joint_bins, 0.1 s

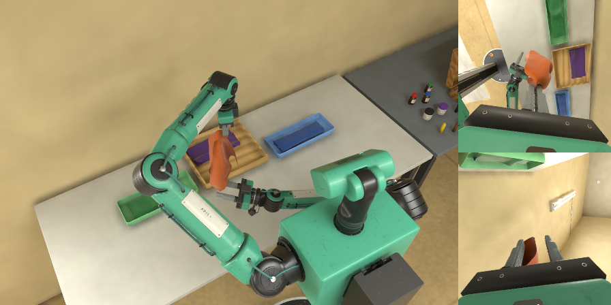R joints 32 17 -68 106 -48 -20 -100, 534 162 229, 60 79 15, -79 61 -1, 44. L joints 131 28 -109 92 125 -91 128, 566 116 504, 0 0 -100, 94 -34 0, 3. Torso joints 755. Base. Camera -326 536 1566, 58 -28 -77, -46 -89 -2

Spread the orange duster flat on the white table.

113 120 144 124 107 145 133 90 128 128 128 128 128 128 128 2 128 128 128 128
